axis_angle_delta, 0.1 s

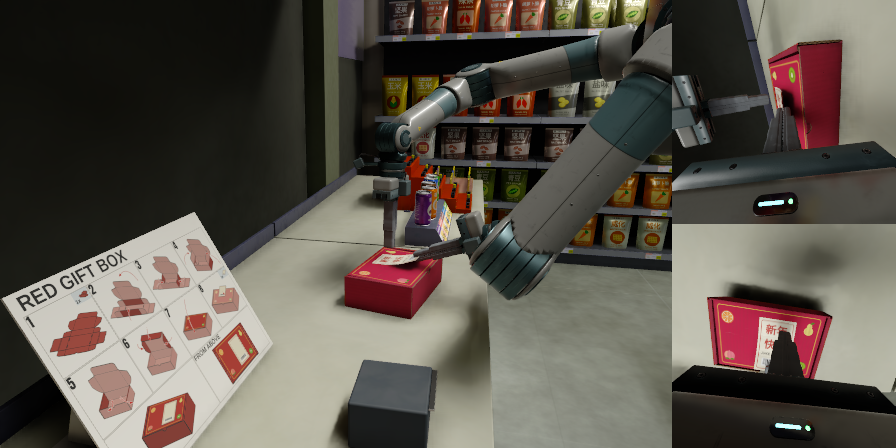R 628 -26 116, 0 7 -100, -5 -100 -7, 0. L 544 -5 99, 93 -4 -37, -37 1 -93, 0. Base. Camera 260 1131 499, 39 -88 -27, -91 -40 -1

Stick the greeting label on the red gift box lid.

right position: -0.3 1.6 -1.0; rotation: 0.42 -0.90 -0.11 0.2
left position: -0.3 0.1 -0.9; rotation: 0.11 0.81 -0.58 0.2; gripper: 0.0
base: 0.0 0.0 0.0
